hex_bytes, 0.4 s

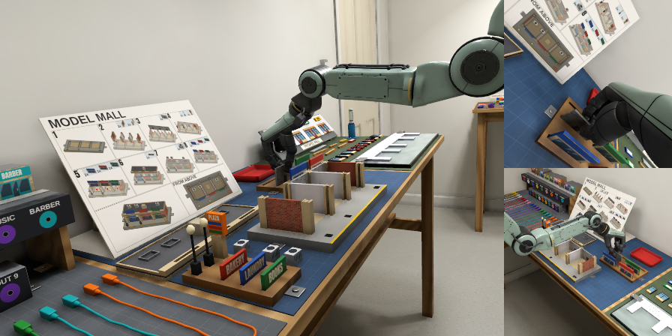R 65 224 1017, 10 97 24, -84 -5 55, 0, tips 19 45 148, 31 65 150, 8 64 150, -13 49 75. Base. Camera 281, -2 21 98, 99 10 0

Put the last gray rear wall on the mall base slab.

7DE80473D800800800FFF80080080080080080080080080080080D7DD800800800
